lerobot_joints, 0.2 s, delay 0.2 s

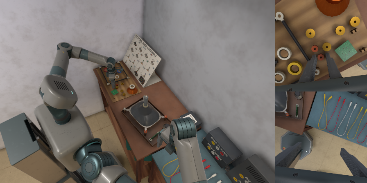R joints 124 76 -81 129 -55 115 -118, 348 -399 379, 0 0 -100, 0 -100 0, 128. L joints 93 63 -111 107 86 -72 10, 541 411 26, -1 0 -100, -56 -83 0, 30. Torso joints 632. Base. Camera 54 -508 1144, 42 50 -76, 78 -63 2
{"right_j1.pos": 123.9, "right_j2.pos": 75.8, "right_j3.pos": -81.4, "right_j4.pos": 128.7, "right_j5.pos": -55.0, "right_j6.pos": 115.4, "right_j7.pos": -118.3, "right_grip.pos": 100, "left_j1.pos": 92.7, "left_j2.pos": 63.4, "left_j3.pos": -111.5, "left_j4.pos": 107.1, "left_j5.pos": 85.6, "left_j6.pos": -71.7, "left_j7.pos": 9.9, "left_grip.pos": 23, "t1.pos": 632.3, "forward.pos": 0.0, "left.pos": 0.0, "turn_left.pos": 0.0}

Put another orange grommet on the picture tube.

{"right_j1.pos": 123.9, "right_j2.pos": 75.8, "right_j3.pos": -81.4, "right_j4.pos": 128.7, "right_j5.pos": -55.0, "right_j6.pos": 115.4, "right_j7.pos": -118.2, "right_grip.pos": 100, "left_j1.pos": 92.4, "left_j2.pos": 63.6, "left_j3.pos": -111.5, "left_j4.pos": 107.4, "left_j5.pos": 85.0, "left_j6.pos": -71.2, "left_j7.pos": 10.2, "left_grip.pos": 23, "t1.pos": 632.4, "forward.pos": 0.1, "left.pos": -0.2, "turn_left.pos": 0.0}
